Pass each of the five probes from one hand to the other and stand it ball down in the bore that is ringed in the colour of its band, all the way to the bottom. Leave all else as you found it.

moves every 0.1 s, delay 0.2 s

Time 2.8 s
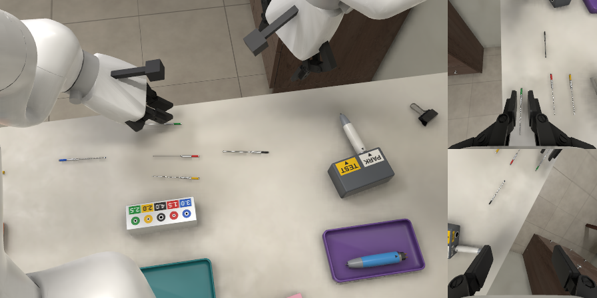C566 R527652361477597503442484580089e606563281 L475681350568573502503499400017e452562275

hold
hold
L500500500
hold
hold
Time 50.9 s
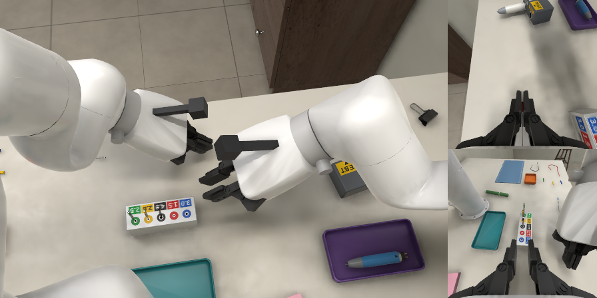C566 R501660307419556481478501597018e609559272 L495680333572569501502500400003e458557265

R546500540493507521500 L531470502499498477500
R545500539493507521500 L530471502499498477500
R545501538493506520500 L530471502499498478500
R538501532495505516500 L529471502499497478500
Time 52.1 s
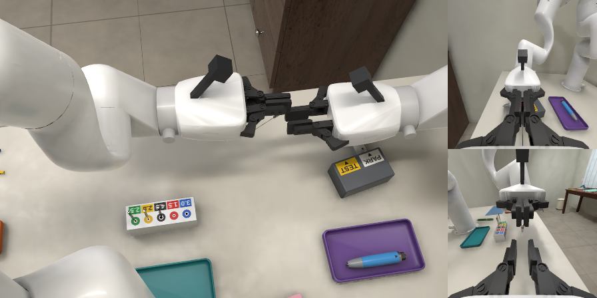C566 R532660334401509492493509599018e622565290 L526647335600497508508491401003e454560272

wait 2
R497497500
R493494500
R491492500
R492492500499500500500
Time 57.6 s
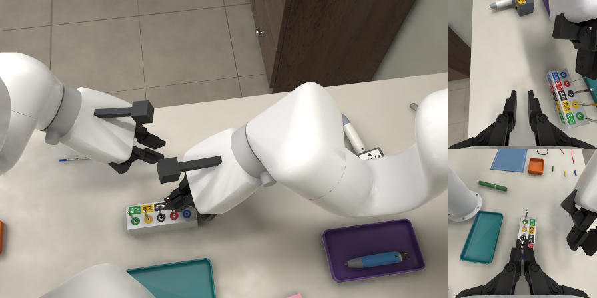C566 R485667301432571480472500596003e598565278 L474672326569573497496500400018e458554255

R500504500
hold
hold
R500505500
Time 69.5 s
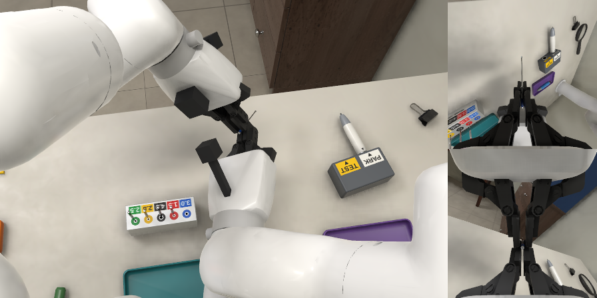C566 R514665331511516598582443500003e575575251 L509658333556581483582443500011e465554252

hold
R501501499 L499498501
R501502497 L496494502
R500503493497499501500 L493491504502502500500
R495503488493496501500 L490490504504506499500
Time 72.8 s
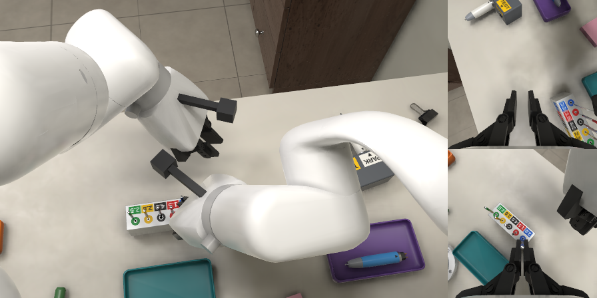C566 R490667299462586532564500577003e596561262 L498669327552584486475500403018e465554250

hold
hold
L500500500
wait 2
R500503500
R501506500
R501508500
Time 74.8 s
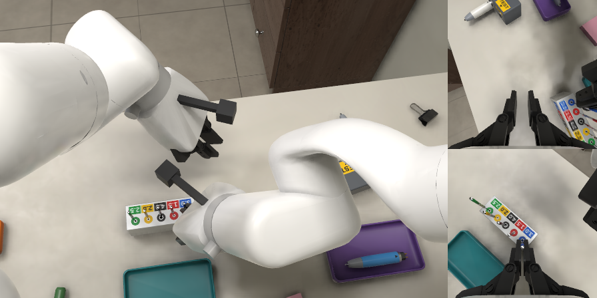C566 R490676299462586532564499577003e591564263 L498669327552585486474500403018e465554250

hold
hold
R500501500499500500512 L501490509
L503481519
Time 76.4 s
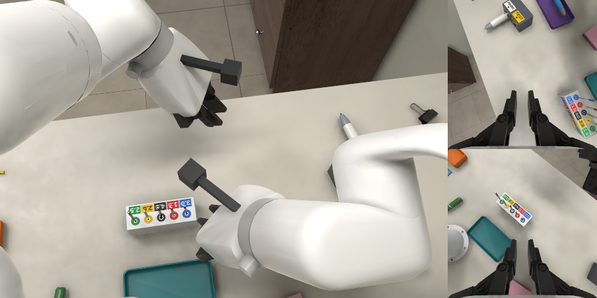C566 R501655290461586532564501577018e611555256 L499659337552585486474500403018e464554253

hold
hold
hold
hold
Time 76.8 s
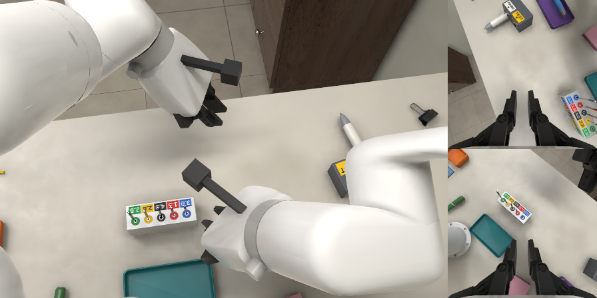C566 R502653289461587532564500577018e615554254 L499659337552585486474500403018e464554253

hold
hold
hold
hold
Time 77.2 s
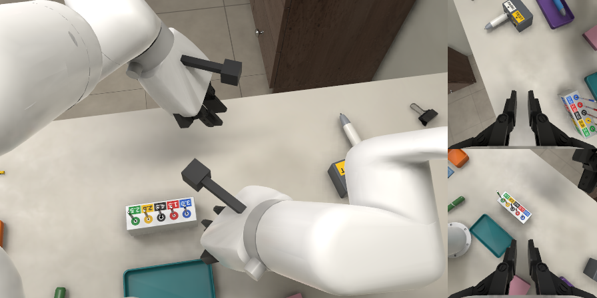C566 R502653289462587532564500577018e615554254 L499659337552585486474500403018e464554253

hold
hold
hold
hold
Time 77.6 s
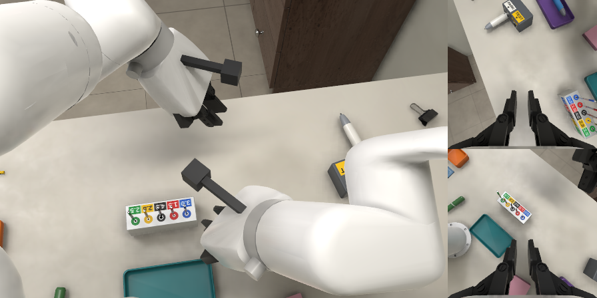C566 R502653289462587532564500577018e614554254 L499659337552585486474500403018e464554253

done
